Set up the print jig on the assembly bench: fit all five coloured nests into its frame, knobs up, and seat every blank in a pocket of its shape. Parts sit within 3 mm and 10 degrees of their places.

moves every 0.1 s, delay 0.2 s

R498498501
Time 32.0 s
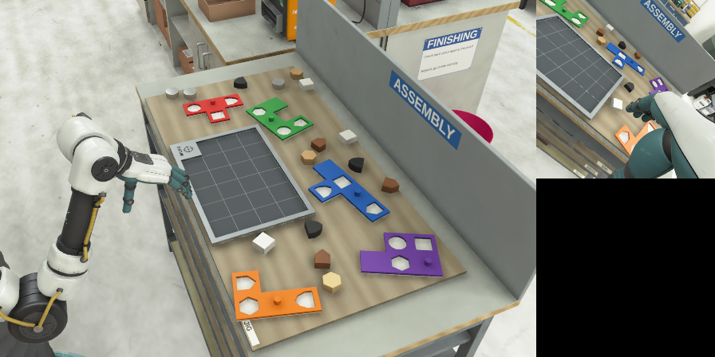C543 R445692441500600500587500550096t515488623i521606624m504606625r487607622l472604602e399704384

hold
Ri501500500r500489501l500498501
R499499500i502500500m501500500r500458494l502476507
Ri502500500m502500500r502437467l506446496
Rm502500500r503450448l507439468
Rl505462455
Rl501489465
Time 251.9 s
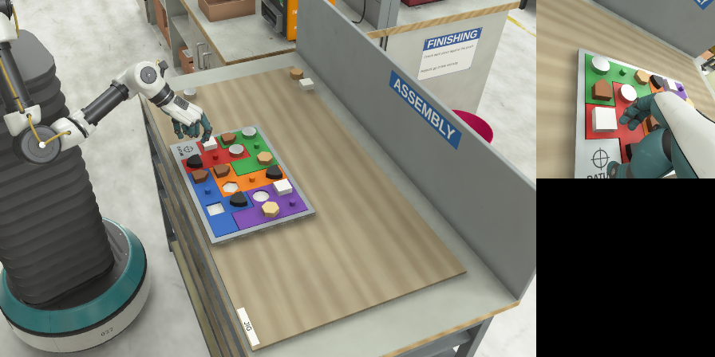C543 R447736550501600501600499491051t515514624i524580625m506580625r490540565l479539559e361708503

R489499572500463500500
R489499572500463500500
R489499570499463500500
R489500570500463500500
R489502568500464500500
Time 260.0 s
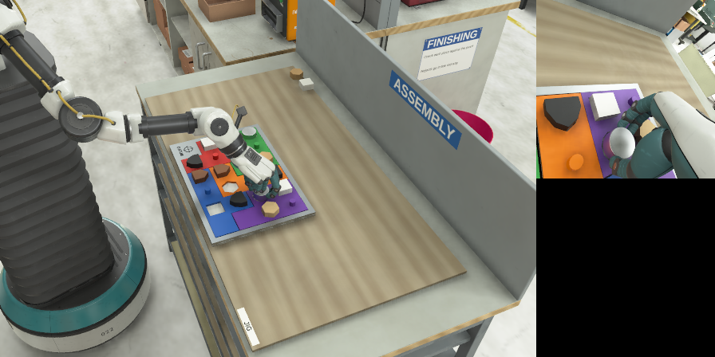C543 R497744500501600503592500462035t514521624i524571625m506571625r490543556l478542551e392689502

hold
hold
R498499501
hold
hold
Rt501507499i500496499m500497499
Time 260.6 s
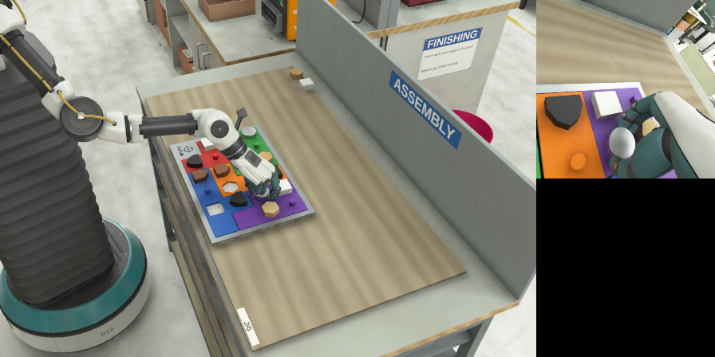C543 R497745500501600503592500462035t514521624i524571625m506571625r490543556l478542551e392689503

Rt500501500i500499500m500499500
Rt500498500i500502500m500502500
Rt500496500i500505500m500504500
Rt500496500m500505500
Rt500498500i500504500r500500501l500500501
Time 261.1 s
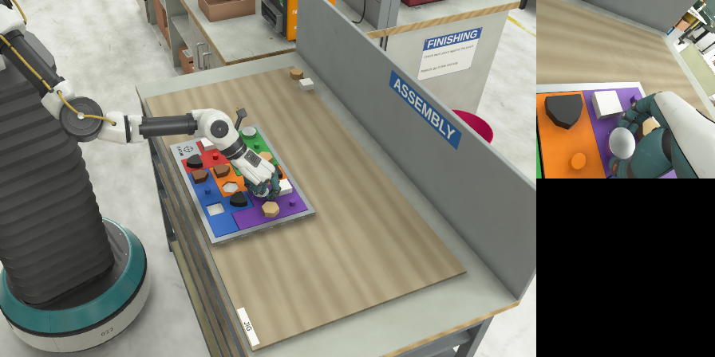C543 R497745500501600503592500462039t514519624i524572626m506573625r490543556l478542551e392689503

Rr500498504l500498504
Rt501500500m500501500r500499503l500499503
R499495501r500498506l501499504
R499492501
R499486500r500500504l501498504
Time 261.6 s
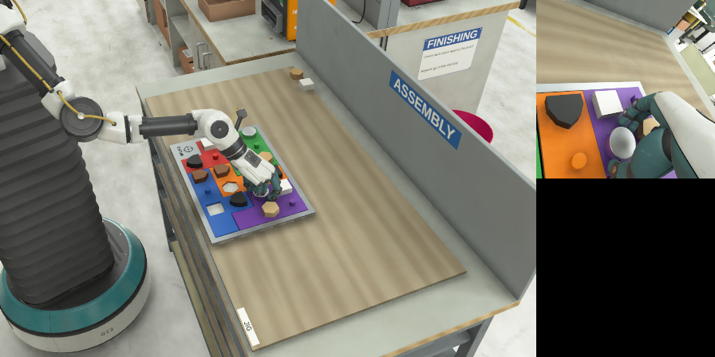C543 R497745500501600503592500462046t515516624i524577625m506577625r490541559l478541554e392689503

R498479500r500500502
R498477500t500499500i500502500m500502500r500500502l501499503
R498481500r500500502
R499488501m500501500r500500502
R499493501
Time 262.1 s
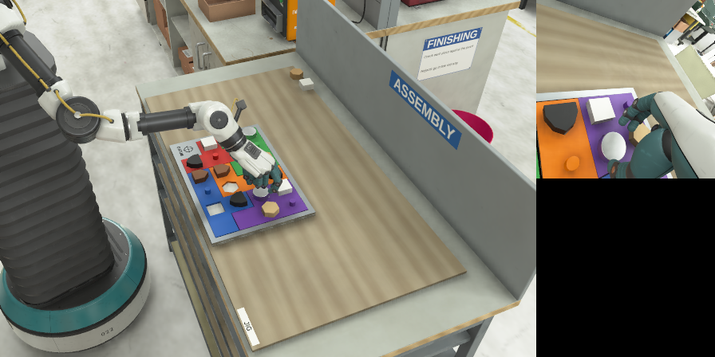C543 R497738500502600503592500462047t515516624i524578625m506578625r490540565l479539559e392687499

R499497501
hold
hold
B500500503
B501498511
B503497522
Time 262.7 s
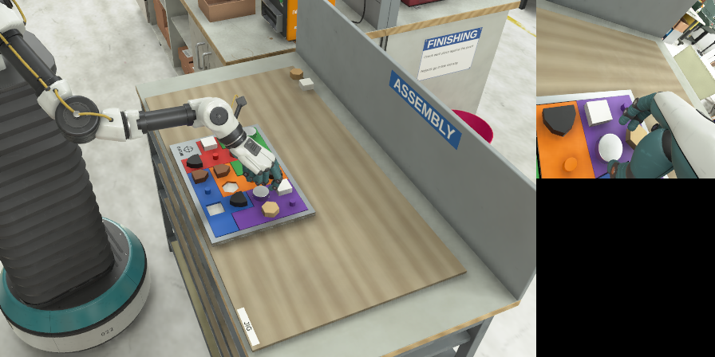C543 R497736500501600503592500462049t515515624i524579625m506579625r490540566l479539559e392686498

B504495535
B505494546
B506492556
B508491564
B509490571
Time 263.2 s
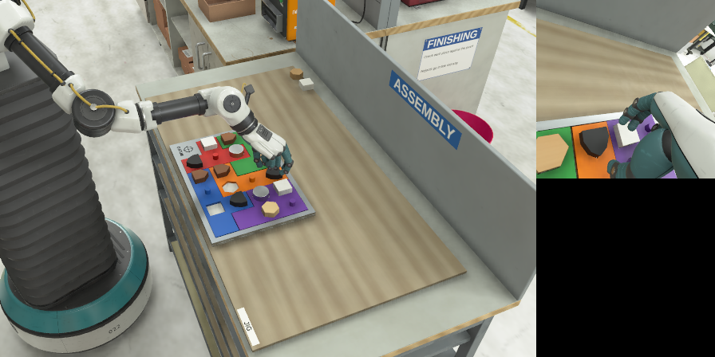C543 R505736518501600503596500471049t515515624i524579625m506579625r490540566l479539559e401686506

B509490576
B509490578
B509489580
B510489579
B509490576
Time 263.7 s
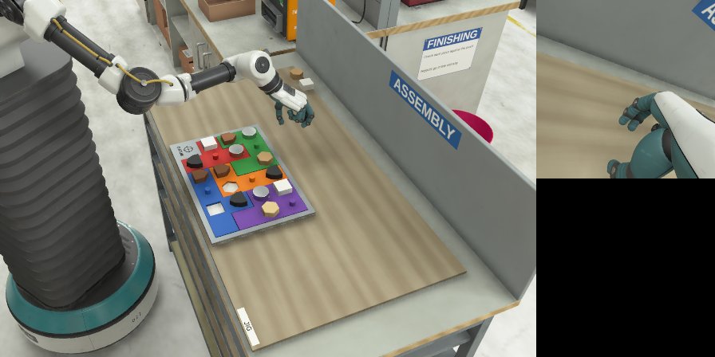C543 R520736570500600503600500497049t515515624i524579625m506579625r490540566l479539559e422686531

B509491571
B507491564
B507492556
B505494545
B504495535
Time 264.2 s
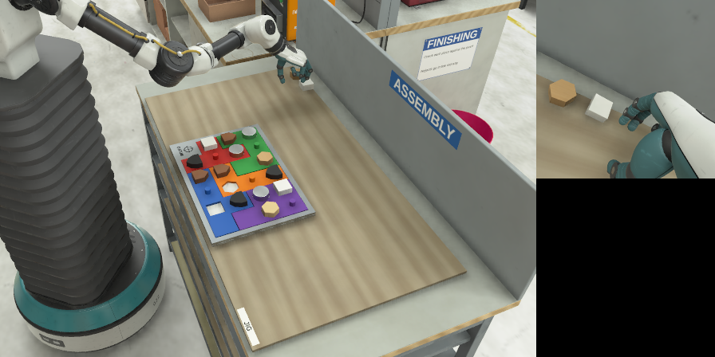C543 R520736626499600503597500524049t515515624i524579625m506579625r490540566l479539559e437686562

B502497524
B501499511
hold
hold
hold
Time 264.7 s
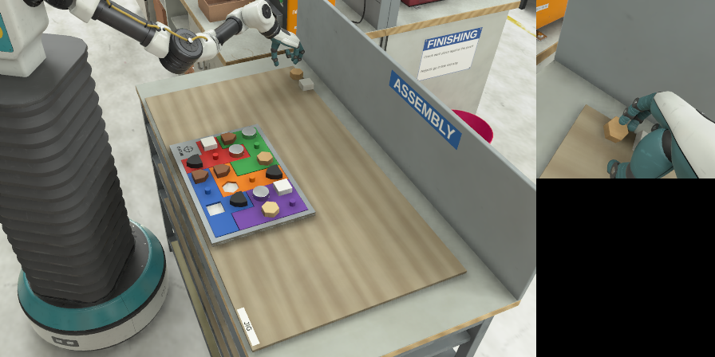C543 R515736649499600503594500535049t515515624i524579625m506579625r490540566l479539559e440686576

hold
hold
hold
hold
hold
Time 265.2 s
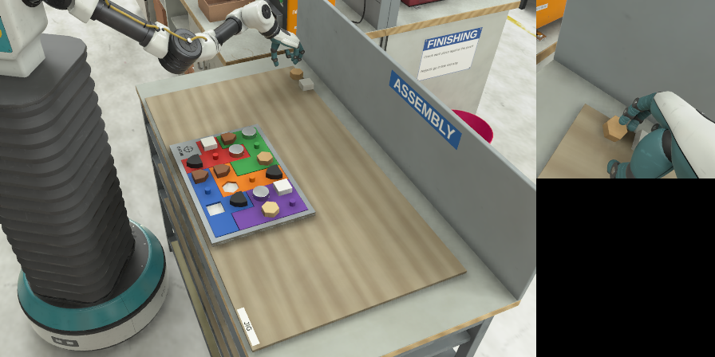C543 R515736648499600503594500534049t515515624i524579625m506579625r490540566l479539559e440686575

R504498495
R512498490
R525500481499501499500
R533503475498501499500
R534509473
R528512477498501500500
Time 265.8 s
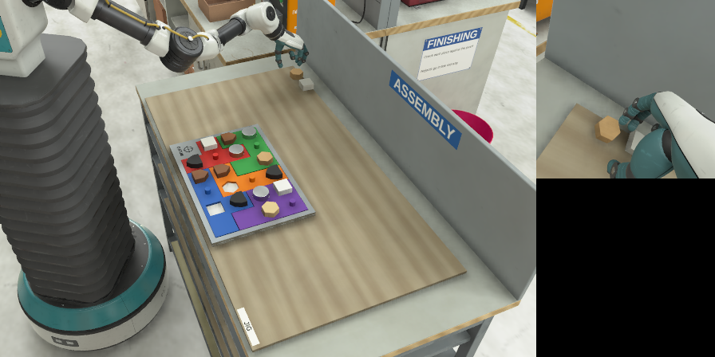C543 R521737644499600503594500534049t515515624i524579625m506579625r490540566l479539559e441684576

R517512485
R506508494
R499503498
R498499499500500499500
hold
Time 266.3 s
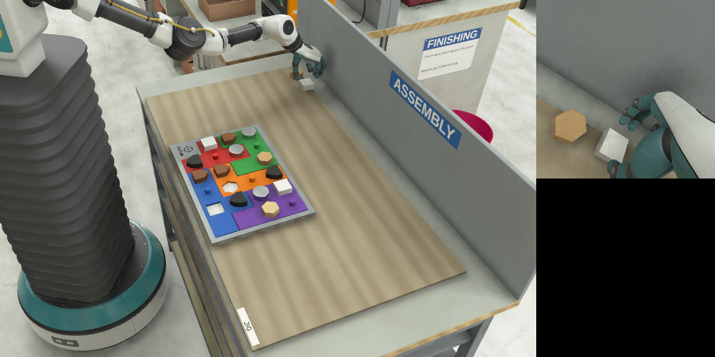C543 R533742635499600500594501533049t515515624i524579625m506579625r490540566l479539559e442681584

R498497499
hold
R498498499
R498501499
R499504499
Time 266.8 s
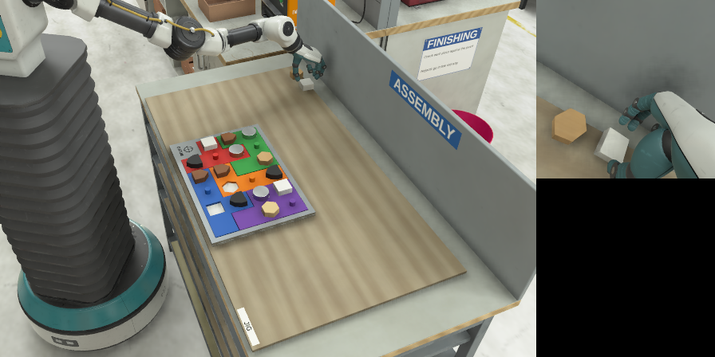C543 R533743635500600500594500533049t515515624i524579625m506579625r490540566l479539559e442681585

R498508499
R498509499t500505500i500495500m500495500
R497507499
R497503499t500505500i500495500m500495500
Rt500499500i500495500m500495500
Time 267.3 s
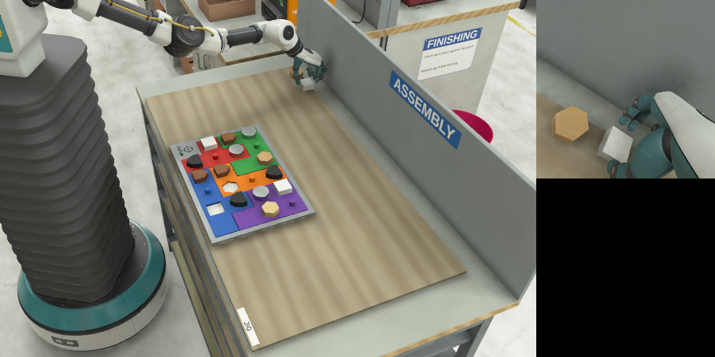C543 R534747635499600500594501533047t515516624i524578625m506578625r490540566l479539559e441681589

R497498499i500495500m500495500
Ri500494500m500495500
Ri500494500m500495500
Ri500497500m500499500
Rt501507499i499499499m500499499r500500499
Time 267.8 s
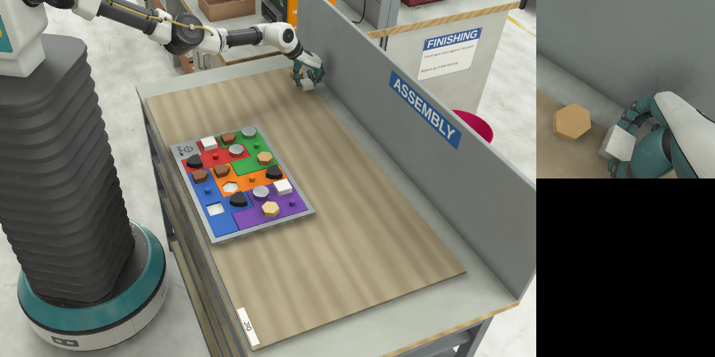C543 R534748635500600500594500533038t515517624i524570626m506570625r490540566l479539559e440681590

Rt501513499i499497499m500497499r500500497l500500498
Rt501517497i499495498m500495498
Rt501514498i499493498m500494498r500500497l501500497
Rt501514497i499491498m500492497r500500497
Rt501514498l501501497
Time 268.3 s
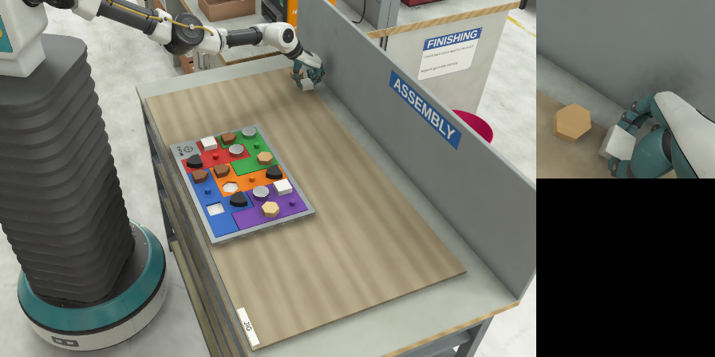C543 R534748635500600500594500533035t515519624i524569625m506569625r490540564l479539558e440681590

Rm500492498r500500497
R496496499
R495496498r500501497l500500498
R496496498
hold
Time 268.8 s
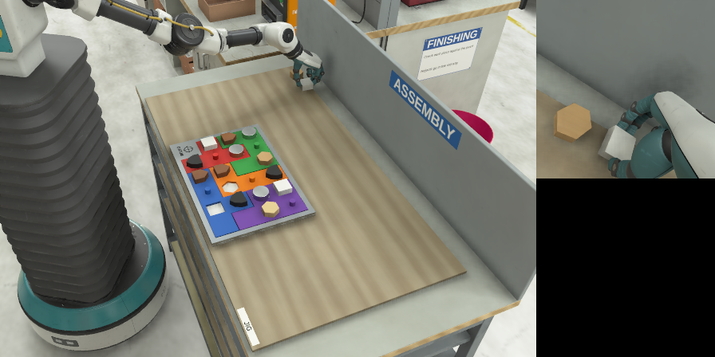C543 R533748635500600500594500533035t515518625i524568625m507568625r490540560l479540554e440681590

Ri499493499m499494498r500501498l500501499
hold
hold
R497494499t501515497r499501499l500501499
R497491499
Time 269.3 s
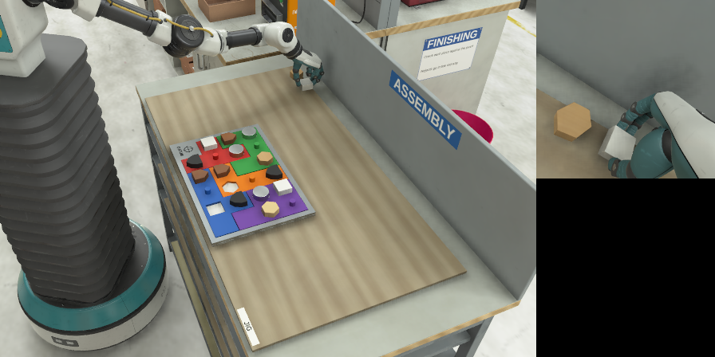C543 R533748635500600500594500533035t515518625i524568626m506568625r490542557l479541552e440682589

R498484498
R498478498
R498474499
R497474499
R497479499
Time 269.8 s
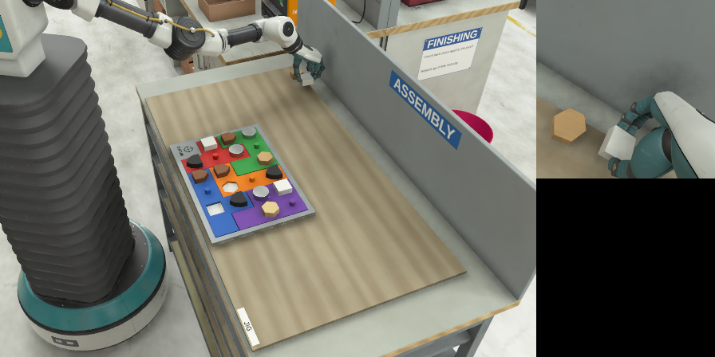C543 R533742635500600500594500533035t515519624i524568626m506568625r490542556l478542551e442681584

R497485499
R497491499
R498495499
hold
hold
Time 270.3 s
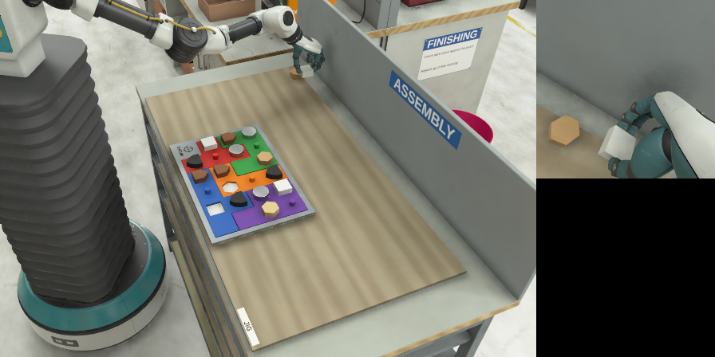C543 R533735635500600500594500533035t515519624i524568626m506568625r490542556l478542551e444679579

hold
hold
hold
hold
R499498500
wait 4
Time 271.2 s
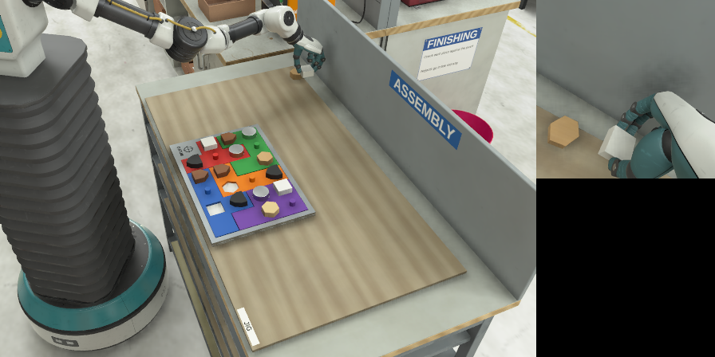C543 R533735635500600500594500533035t515519624i524568626m506568625r490542556l478542551e444679580

B500501496
B500502487
B500504475
R497497498 B500507463
B500509453
B500510444
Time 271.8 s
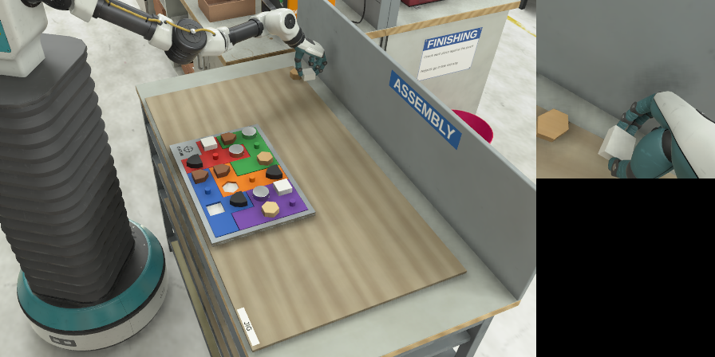C543 R535735628500600500596500530035t515519624i524568626m506568625r490542556l478542551e443679575

B501511437
B501512430
B501513424
B501514421
B501514420
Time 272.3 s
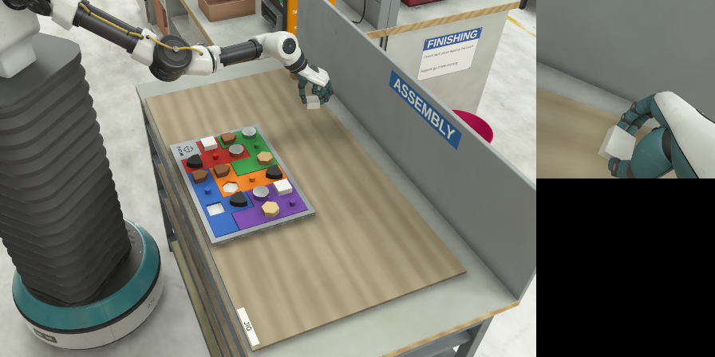C543 R536735584500600500600500509035t515519624i524568626m506568625r490542556l478542551e435679552

B501514419
B501514421
B501513425
B500512430
B500511437
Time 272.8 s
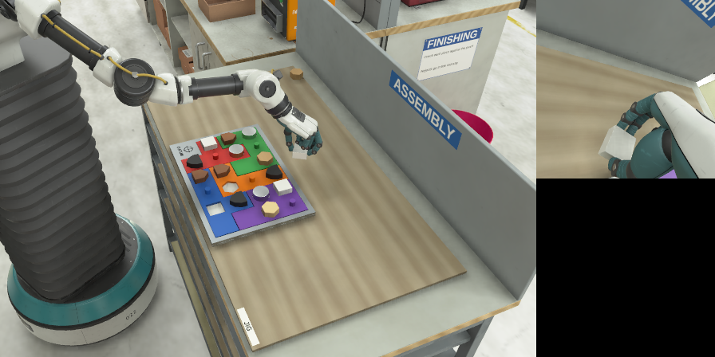C543 R522735526500600500598500479035t515519624i524568626m506568625r490542556l478542551e417679525

B500510445
Rt500515497i499492498 B501508453
B500506464
B500504475
B500503487
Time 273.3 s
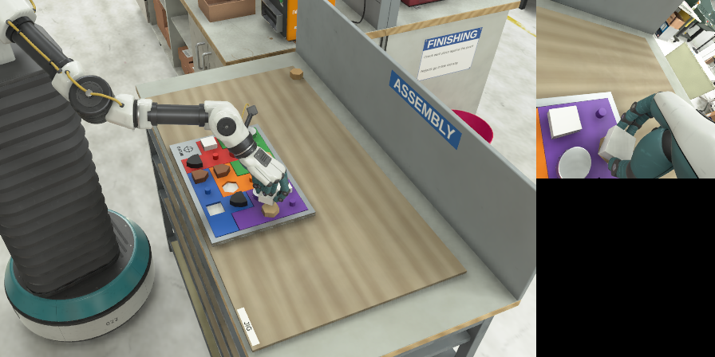C543 R501735485500600500591500458034t515519624i524568626m506568625r490542556l478542551e398679508

hold
hold
hold
hold
hold
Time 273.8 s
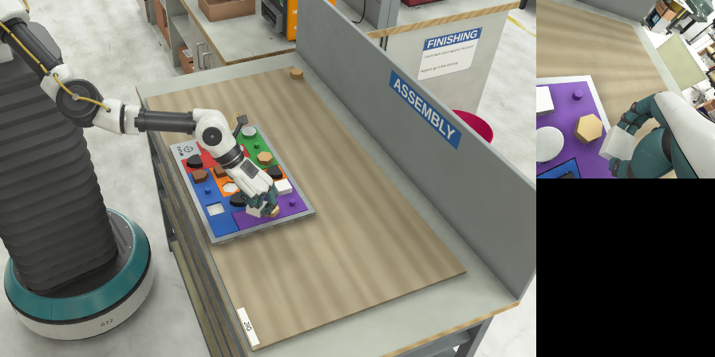C543 R495735478500600500589500454034t514519624i524568626m506568625r490542556l478542551e394679505

R493497503500504500500
R486497505500509500500
R475498508500517500500
R465497511500524499500
R456498515501531499500
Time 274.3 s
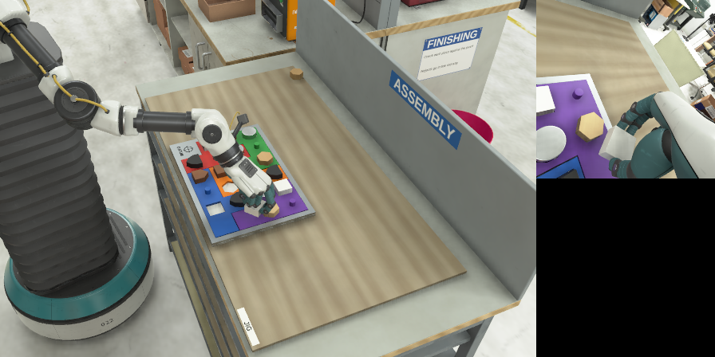C543 R494735479500600500586500449034t514519624i524568626m506568625r490542556l478542551e391680503

R452498516501534499500
R456501514501532500500
R465505512501526500500
R477511508501517501500
R487516506500510501500
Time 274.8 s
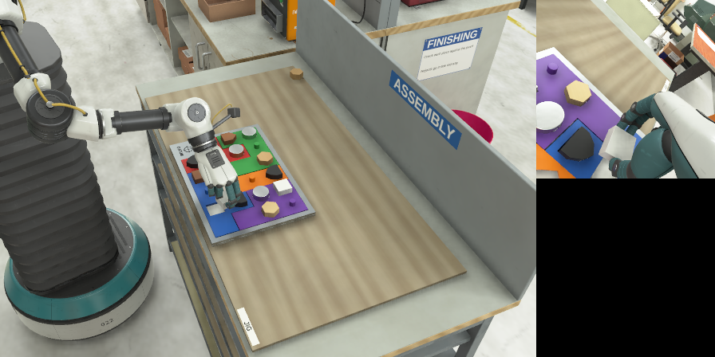C543 R474735485502600501552499414034t514519624i524568626m506568625r490542556l478542551e379678491

R494514503
R498510502
hold
R499500501t502515498
hold
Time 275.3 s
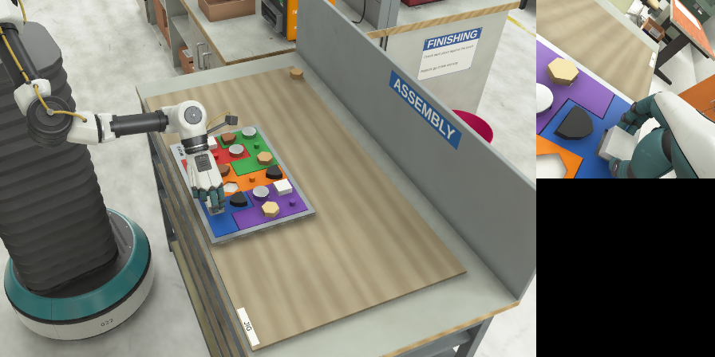C543 R468742487502600501536500407034t514519624i524568626m506568625r490542556l478542551e377684494

hold
hold
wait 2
R501498500
hold
hold
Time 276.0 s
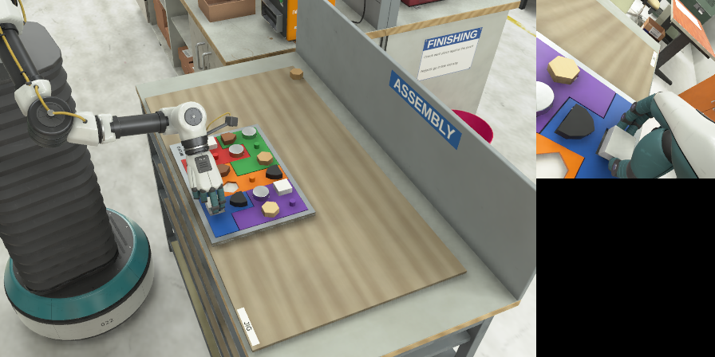C543 R468742487501600501537500407035t514519625i524568626m506568625r490542556l478542551e377684494

hold
R499499501
hold
R500500501500499500500
R500501501
R500502501
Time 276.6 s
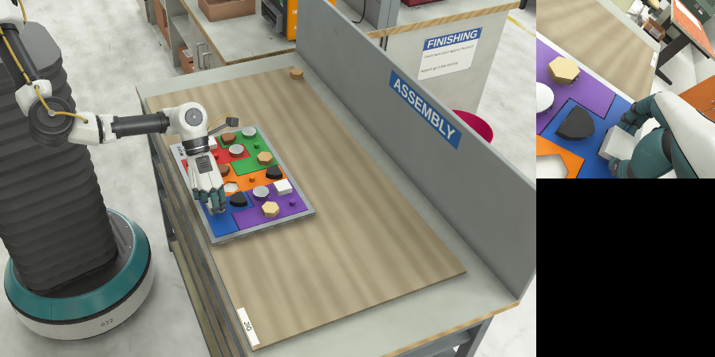C543 R468743487501600501537500407035t514519625i524568626m506568625r490542556l478542551e377685495

R499503501
R500503501
R500502501
hold
R499499501
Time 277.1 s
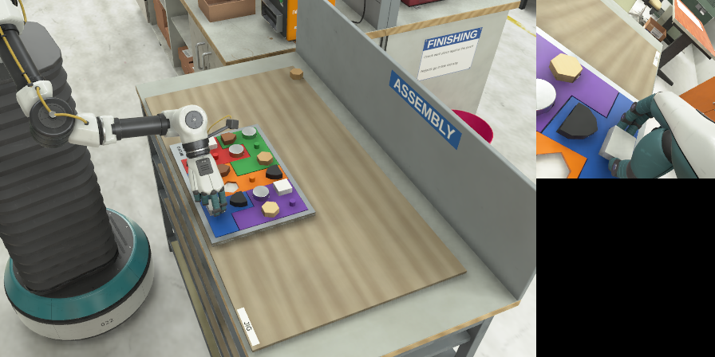C543 R468745487501600501537500407035t514519625i524568626m506568625r490542556l478542551e377686496

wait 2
Rt501508499i500496499m500497499
Rt499500500i500499500m500499500
Rt500498500i500502500m500502500
Rt500496500i500504500m500504500
Rt501496500i500509500m500508500r500499502l500499501
Rt501498500i500507500r500499504l500499504
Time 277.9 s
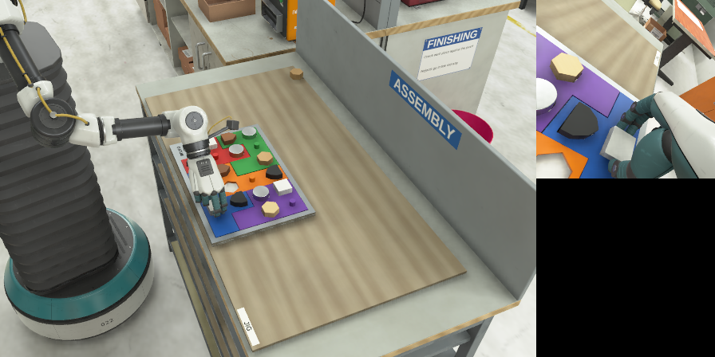C543 R468745487501600501537500407037t514517625i524569626m506569626r490542556l478542551e377687497

Rt501502500m500503500l500499503
Rr500499507l501499505
R499496501t500503500i500499500r500499505l501500503
R499493501r500499505l500500503
R499486501l500500502
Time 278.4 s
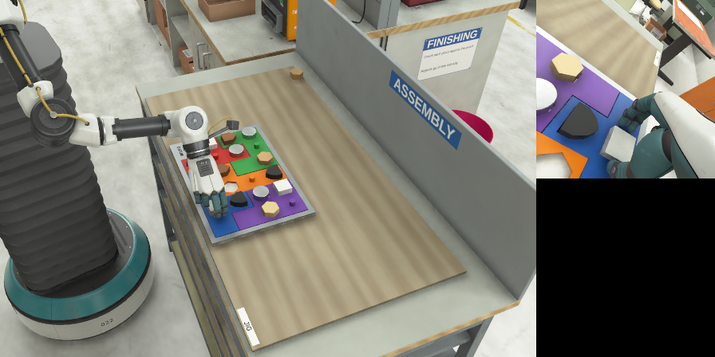C543 R468745487501600501537500407046t515516625i524577626m506576626r490541561l478540555e377687497

R500479501
R500476501500499499500t500498500i500503500m500503500
R499481501
R499488501
R499494501l501499501
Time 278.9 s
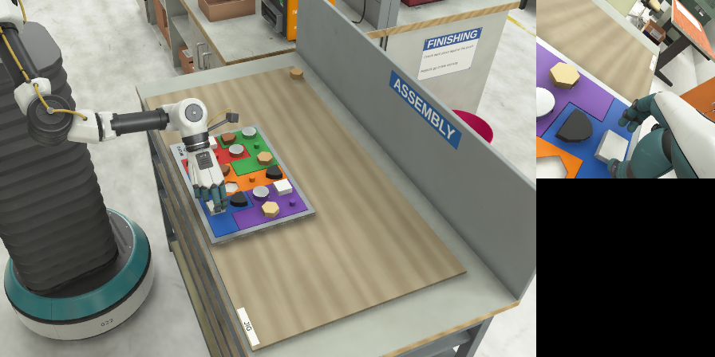C543 R468739487502600501538500407045t515517625i524576626m506577626r490540566l478540559e378681492

hold
hold
hold
B500499505
B500498515
B500497526
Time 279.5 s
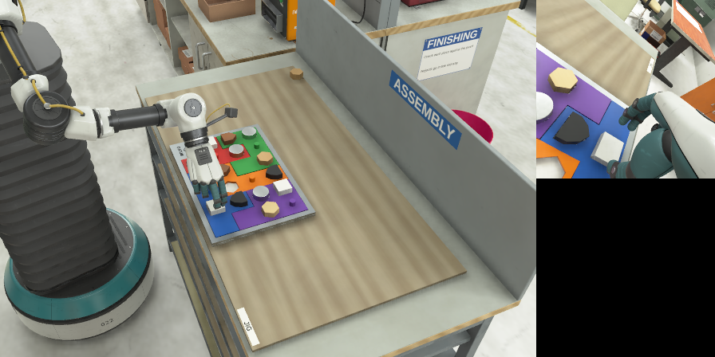C543 R468736487502600501538500408049t515515625i524579626m506579626r490540566l479539560e378678490

B501495536
B501493546
B502492556
B502492562
B502491569
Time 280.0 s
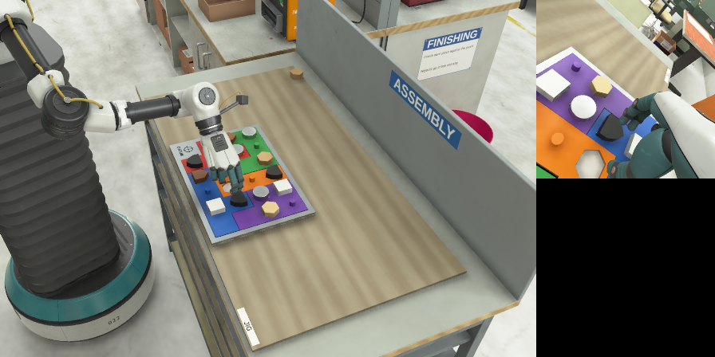C543 R479736503502600501548500412049t515515625i524579626m506579626r490540566l479539560e389678496

B501490574
B502489578
B502489582
B502489581
B502489581
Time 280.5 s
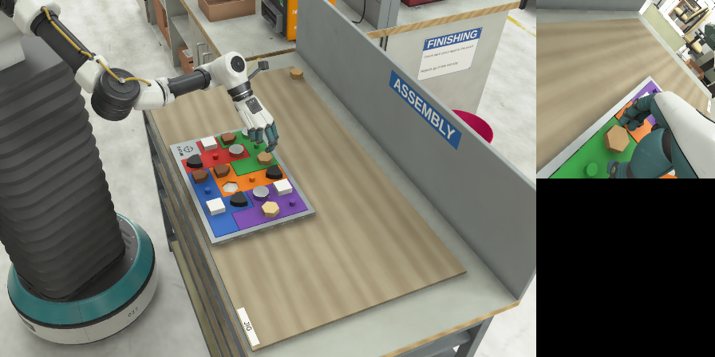C543 R499736545502600502569500427049t515515625i524579626m506579626r490540566l479539560e414678516

B502489579
B502489576
B502490570
B502491564
B501493556
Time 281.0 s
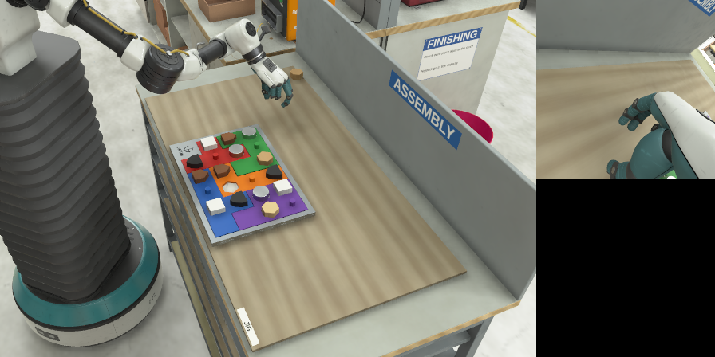C543 R507736597501600502587500450049t515515625i524579626m506579626r490540566l479539560e434678544

B501494547
R498497499500500500500 B501495538
B500496528
B500498517
hold
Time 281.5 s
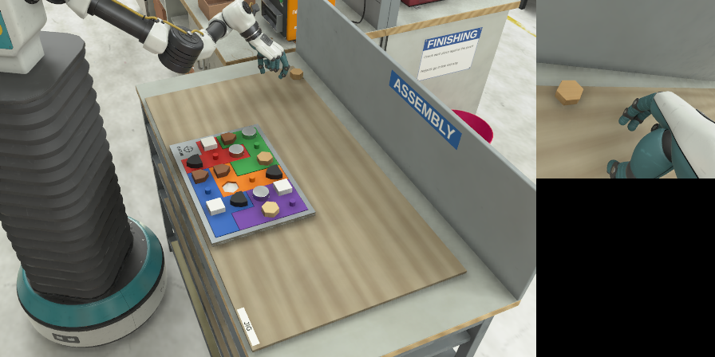C543 R504736633501600502595500468049t515515625i524579626m506579626r490540566l479539560e443678566

hold
B500500500
R502498501500497500500
R507499504500493500500
R514499508499487500500
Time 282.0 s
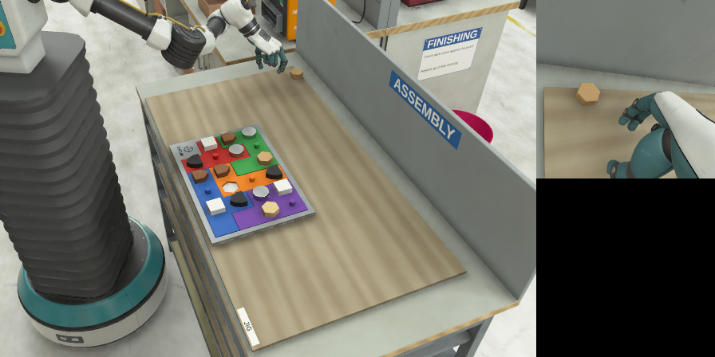C543 R503736638501600502596500471049t515515625i524579626m506579626r490540566l479539560e444678570

R519498512499481499500
R526498516500474499500
R531499519500470500500
R532501520500469500500
R529505518499471499500
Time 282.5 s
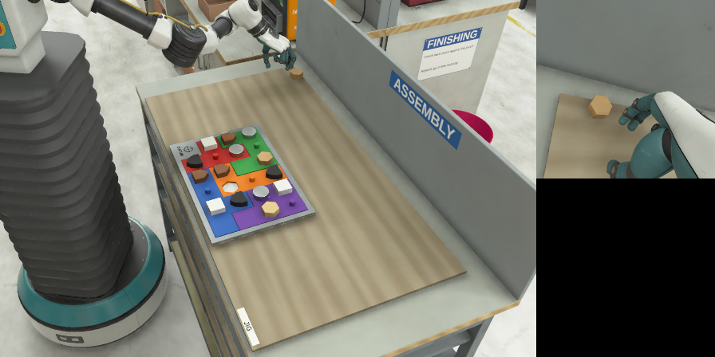C543 R510736643500600501600500497049t515515625i524579626m506579626r490540566l479539560e444678572

R523510514500477499500
R517513511500483499500
R508511506500490499500
R501507503500495499500
R498502500
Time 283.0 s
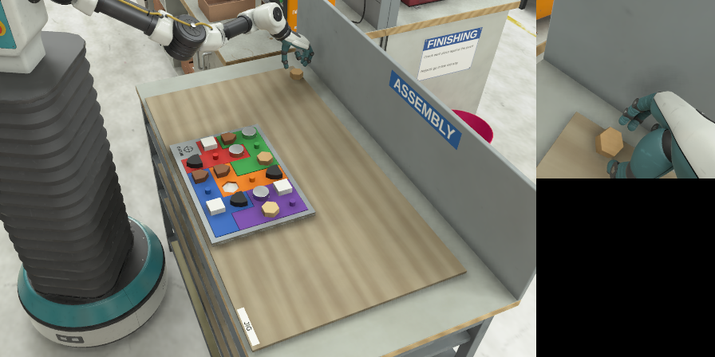C543 R525740650499600500592501540049t515515625i524579626m506579626r490540566l479539560e442681586

R498500499
hold
hold
hold
hold
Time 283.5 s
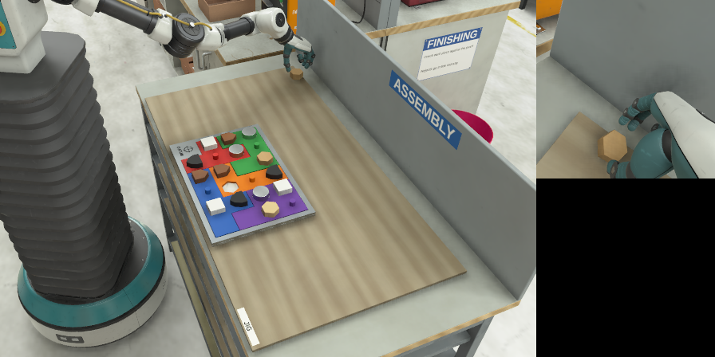C543 R526743651500600500590500544049t515515625i524579626m506579626r490540566l479539560e441682590

hold
R497497498
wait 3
R498500499
R498502499
R498506499
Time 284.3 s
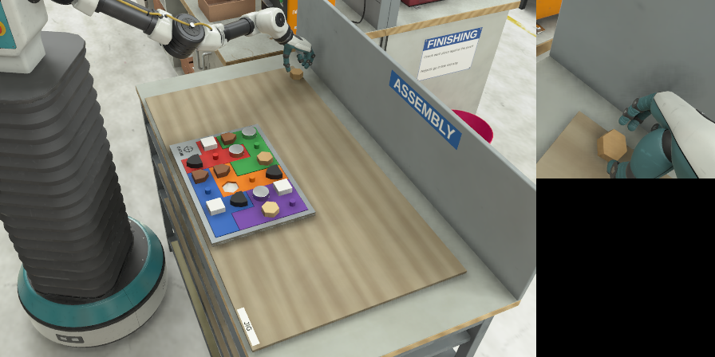C543 R525743651500600500590500544049t515515625i524579626m506579626r490540566l479539560e441682589

R499509499t500506500i500494500m500494500
R498508499
R497505499i500493500m500494500
R498501499t500505500i500493500m500494500
Rt500500499i500498500m500497500
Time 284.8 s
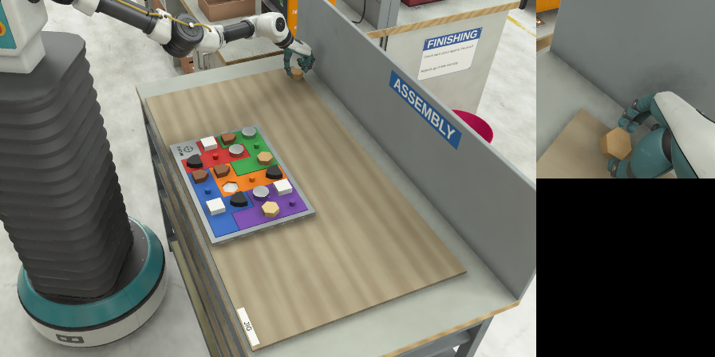C543 R526747651500600500590500544041t515519625i524574626m506575626r490540566l479539560e439683592

Rt501506499i499497499m500498499r500500499
Rt501512497i499495498m500497498r500500497l500500498
Rt501516497i499493498m500495498l501500497
Rr500500497
Rm500494498r500500497l501501497
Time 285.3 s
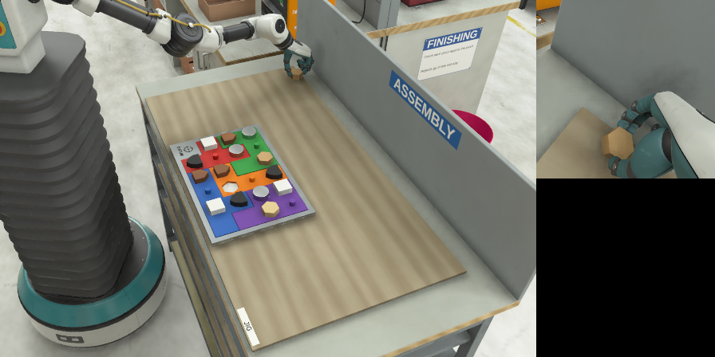C543 R526748651500600500590500544036t515520624i524571626m506572625r490540565l479539559e439683593

Rr500500497
Rr500500497l500500498
Rr500501497l500500498
hold
R497496499r500501497l500501498
